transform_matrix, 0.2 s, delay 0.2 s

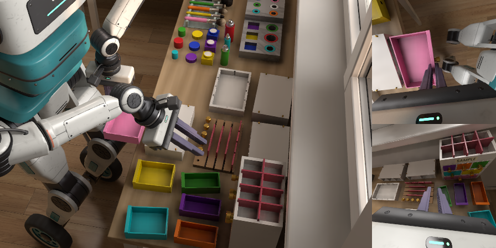R 583 -77 146, 55 34 -76, 17 -94 -29, 21. L 263 11 46, 0 0 -100, -97 -26 0, 9. Base. Camera 871 -745 1090, -28 58 -76, 90 44 0
right matrix: 0.815 0.175 0.552 0.583 -0.029 -0.940 0.340 -0.077 0.578 -0.293 -0.761 0.146; gripper: 0.021
left matrix: 0.258 -0.966 -0.004 0.263 -0.966 -0.258 0.000 0.011 -0.001 0.004 -1.000 0.046; gripper: 0.009
base: 0.000 0.000 0.000

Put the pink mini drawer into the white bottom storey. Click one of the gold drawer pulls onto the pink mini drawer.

right matrix: 0.814 0.173 0.554 0.583 -0.031 -0.940 0.339 -0.078 0.580 -0.293 -0.760 0.145
left matrix: 0.255 -0.967 -0.004 0.264 -0.967 -0.255 0.004 0.014 -0.004 0.003 -1.000 0.040; gripper: 0.000
